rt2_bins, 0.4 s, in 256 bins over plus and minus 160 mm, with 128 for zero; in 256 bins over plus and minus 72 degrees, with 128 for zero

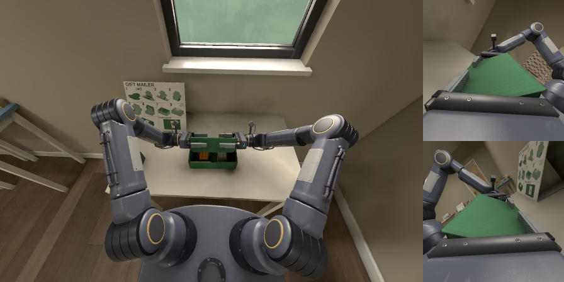R 489 -19 150, -4 100 0, 87 3 -48, 110. L 484 65 149, 5 -100 0, -87 -4 49, 110. Base. Head 3 54. Camera 47 4 749, 58 4 -81, 6 -100 0

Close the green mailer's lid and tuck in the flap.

0 113 126 104 131 88 128 0 113 128 104 130 89 128 0 128 128 128 128 128
